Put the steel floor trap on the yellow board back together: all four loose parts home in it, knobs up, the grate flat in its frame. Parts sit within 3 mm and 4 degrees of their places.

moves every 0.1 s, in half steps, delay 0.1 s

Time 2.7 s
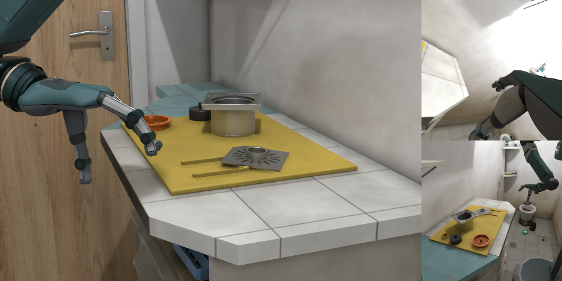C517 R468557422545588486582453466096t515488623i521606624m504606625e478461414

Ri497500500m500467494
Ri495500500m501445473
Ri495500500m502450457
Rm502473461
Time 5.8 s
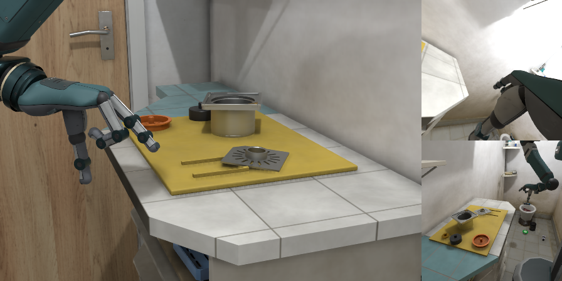C517 R468557422545588486582453467072t515488623i515605624m506544574e478461414

R507508546497478503500t500513501
R514510572494466504500t500513501i500487500
R519508594493456506500i500491499
R519502604491452507500i500489500
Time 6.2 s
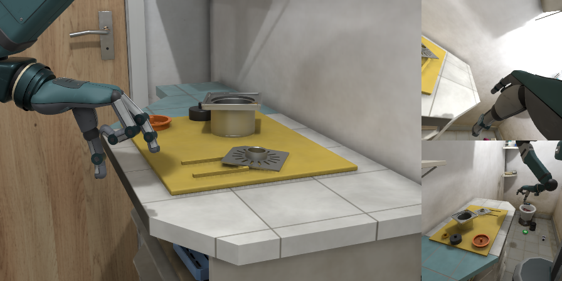C517 R471559437545589493588455488047t515504626i515586625m506544574e483461431

R520500607491450507500t500503498i500488500
R519496609489450506500t500508499i500488500
R520494611489450506500t500511500i500489500
R520492611487452506500t500511500i500495500
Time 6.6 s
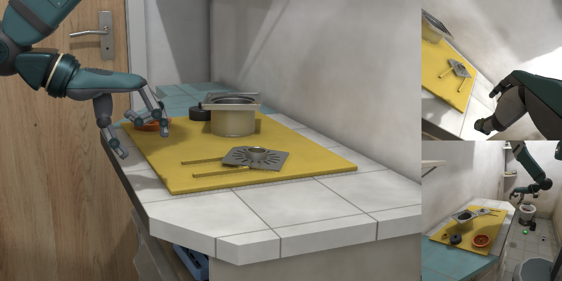C517 R475559460541591501588460525032t515510624i515571625m506544574e483452458

R518490611487454506500t500511500i500495500
R518488611488458504500t500510500
R518488613486458503500i500499500
R517488613484460502500t500506499i501491498m500500499
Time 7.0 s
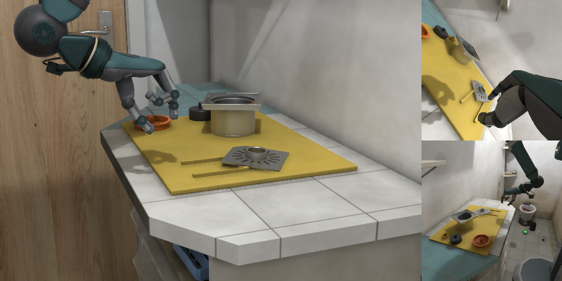C517 R479557483538592504576466556018t515522625i515567626m506544574e477439480

R517488613485462500500t500504500i500499500m500500501
R516486612487466501500t500508498i500493498m500500499
R516486612485468500500t501516496i502487496m500500497
R517486613485468500500t499500501i499503501m500500501
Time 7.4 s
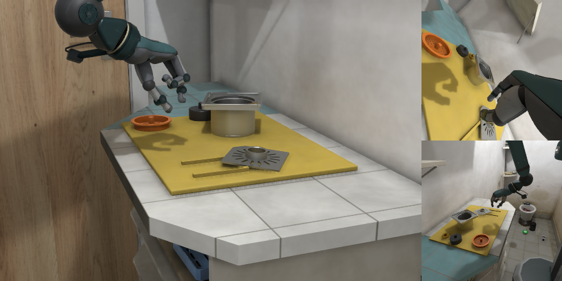C517 R483554506537593503558475577004t516532623i516558623m506543573e467426493

R517488613486470499500m500500502
R516488610486472499500t499492502m500500502
R515488609486474499500
R514488611488474497500i500502500
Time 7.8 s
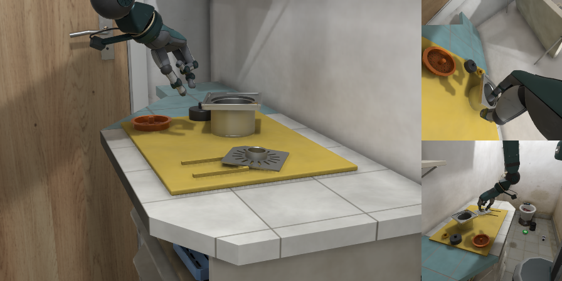C517 R487552529538593500540484590013t515527624i515566626m506543574e458418501

R516490612488476497500
R516494612488478497500
R516496612490478498500
R515502609490480498500
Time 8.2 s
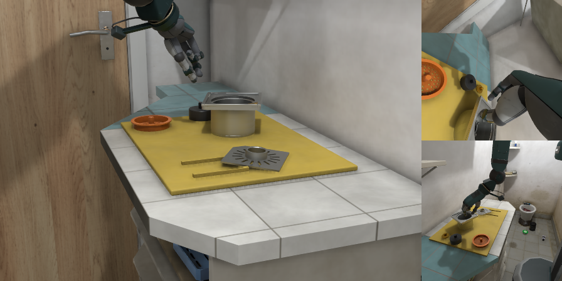C517 R491551553540592498524491597013t515527624i515567626m506543574e452418506

R513508607490482498500
R512518593493484497500
R509528575494488498500
R504534549498492499500
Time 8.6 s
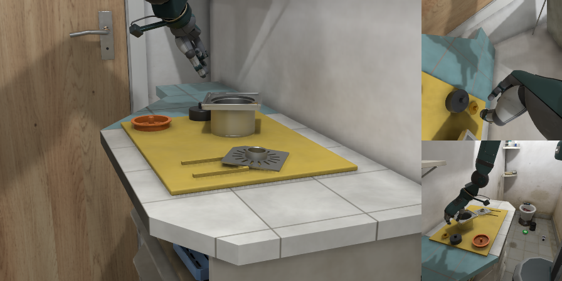C517 R495554573542591497512498599013t515527624i515567626m506543574e449428511

R501532524501496498500
R499520508501498498500
hold
hold
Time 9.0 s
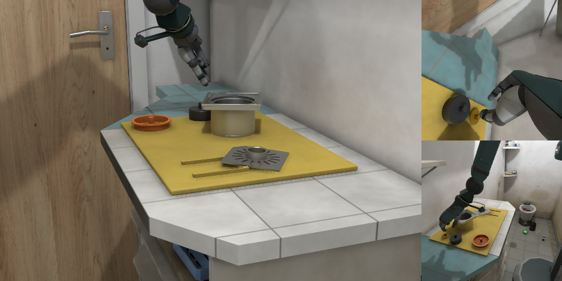C517 R495559576542591497510498599013t515527624i515567626m506543574e448433513

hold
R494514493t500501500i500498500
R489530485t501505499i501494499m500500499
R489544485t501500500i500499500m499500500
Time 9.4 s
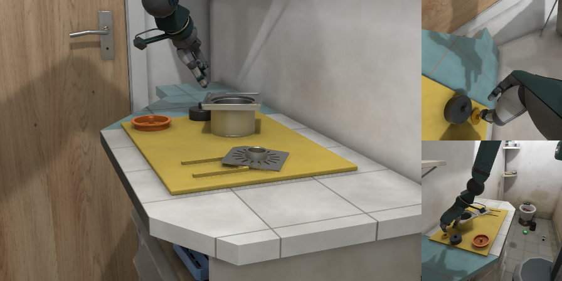C517 R494562575542591497510498599011t515528624i516565625m506543574e448435513

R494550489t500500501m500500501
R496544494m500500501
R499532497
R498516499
